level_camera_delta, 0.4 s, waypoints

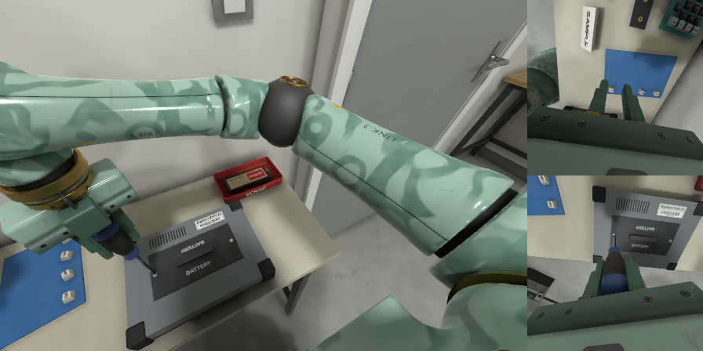R -219 302 148, 3 100 -3, 69 0 73, 29. L -482 334 68, 1 100 1, -45 -1 89, 24. Base. Camera 503, 0 73 68, 100 0 0

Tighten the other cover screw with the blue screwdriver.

R500500501501393499471 L500500500 B500500500
